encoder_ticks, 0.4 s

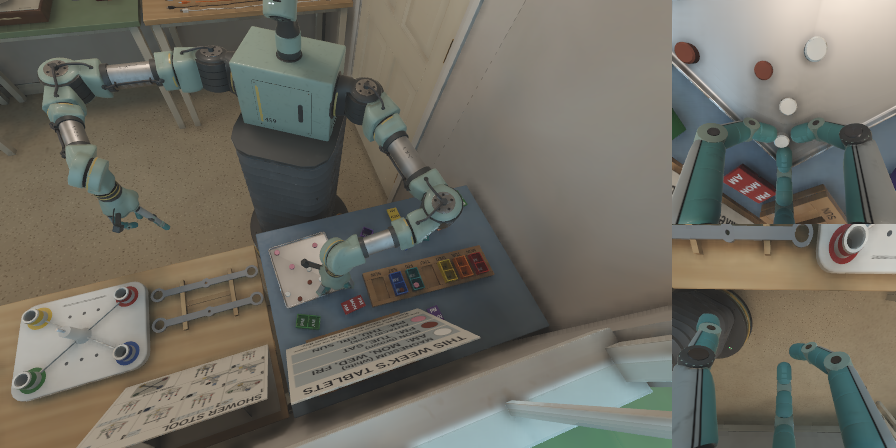R joints 96 65 -104 109 -120 98 -77, 443 -366 99, 0 0 -100, 1 -100 0, 62, tips 0 -85 146, 13 8 147, -14 8 147. L joints 83 47 -104 107 -126 87 -117, 464 247 4, 0 0 -100, -89 -46 0, 19, tips 0 17 133, 15 -8 133, -16 -9 133. Torso joints 321. Base. Camera 759 251 959, -47 -4 -88, -22 97 7
3144,2787,868,3290,684,3161,1177,62,0,-85,146,13,8,147,-14,8,147,2996,2586,864,3261,616,3037,722,19,0,17,133,15,-8,133,-16,-9,133,321,0,0,2048

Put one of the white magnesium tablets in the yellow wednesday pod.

3144,2786,868,3289,684,3162,1177,61,0,-85,146,13,8,147,-14,8,147,2994,2584,863,3261,615,3035,720,11,0,11,133,13,-8,132,-14,-8,133,321,0,0,2048
